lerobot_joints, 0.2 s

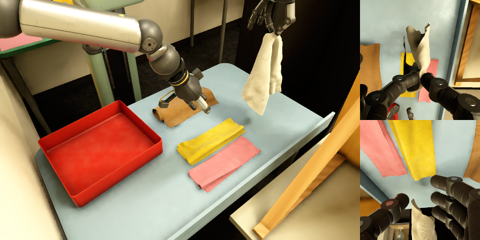R joints 89 27 -106 98 -43 1 -14, 544 30 186, 9 50 -86, -99 13 -4, 27, tips 0 -23 145, 23 22 146, 0 21 146, -23 22 147. L joints 129 38 -126 96 -76 23 -37, 574 283 378, 8 4 -100, 100 0 8, 0, tips 0 10 145, 23 -78 146, 0 -7 147, -23 -77 145. Torso joints 820. Base. Camera 984 -375 714, -58 41 -70, 60 80 -2
{"right_j1.pos": 88.8, "right_j2.pos": 27.4, "right_j3.pos": -106.5, "right_j4.pos": 98.0, "right_j5.pos": -43.2, "right_j6.pos": 1.4, "right_j7.pos": -13.6, "right_grip.pos": 21, "right_thumb_x.pos": 0.0, "right_thumb_y.pos": -23.2, "right_thumb_z.pos": 144.6, "right_index_x.pos": 23.0, "right_index_y.pos": 21.9, "right_index_z.pos": 146.4, "right_middle_x.pos": 0.0, "right_middle_y.pos": 21.5, "right_middle_z.pos": 146.3, "right_ring_x.pos": -23.0, "right_ring_y.pos": 22.1, "right_ring_z.pos": 146.8, "left_j1.pos": 128.9, "left_j2.pos": 38.1, "left_j3.pos": -126.0, "left_j4.pos": 96.4, "left_j5.pos": -76.0, "left_j6.pos": 23.1, "left_j7.pos": -37.2, "left_grip.pos": 0, "left_thumb_x.pos": 0.0, "left_thumb_y.pos": 9.9, "left_thumb_z.pos": 144.5, "left_index_x.pos": 23.0, "left_index_y.pos": -77.6, "left_index_z.pos": 145.5, "left_middle_x.pos": 0.0, "left_middle_y.pos": -7.4, "left_middle_z.pos": 147.4, "left_ring_x.pos": -23.0, "left_ring_y.pos": -77.4, "left_ring_z.pos": 145.4, "t1.pos": 819.8, "forward.pos": 0.0, "left.pos": 0.0, "turn_left.pos": 0.0}

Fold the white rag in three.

{"right_j1.pos": 87.7, "right_j2.pos": 28.5, "right_j3.pos": -105.6, "right_j4.pos": 98.1, "right_j5.pos": -40.7, "right_j6.pos": 1.9, "right_j7.pos": -14.3, "right_grip.pos": 22, "right_thumb_x.pos": 0.0, "right_thumb_y.pos": -23.3, "right_thumb_z.pos": 144.6, "right_index_x.pos": 23.0, "right_index_y.pos": 21.8, "right_index_z.pos": 146.4, "right_middle_x.pos": 0.0, "right_middle_y.pos": 21.4, "right_middle_z.pos": 146.2, "right_ring_x.pos": -23.0, "right_ring_y.pos": 21.6, "right_ring_z.pos": 146.7, "left_j1.pos": 132.5, "left_j2.pos": 36.0, "left_j3.pos": -127.5, "left_j4.pos": 98.4, "left_j5.pos": -74.4, "left_j6.pos": 26.7, "left_j7.pos": -34.0, "left_grip.pos": 0, "left_thumb_x.pos": 0.0, "left_thumb_y.pos": -0.3, "left_thumb_z.pos": 140.2, "left_index_x.pos": 23.0, "left_index_y.pos": -77.4, "left_index_z.pos": 145.6, "left_middle_x.pos": 0.0, "left_middle_y.pos": 9.0, "left_middle_z.pos": 139.2, "left_ring_x.pos": -23.0, "left_ring_y.pos": -77.3, "left_ring_z.pos": 145.4, "t1.pos": 820.1, "forward.pos": 0.0, "left.pos": 0.0, "turn_left.pos": 0.0}
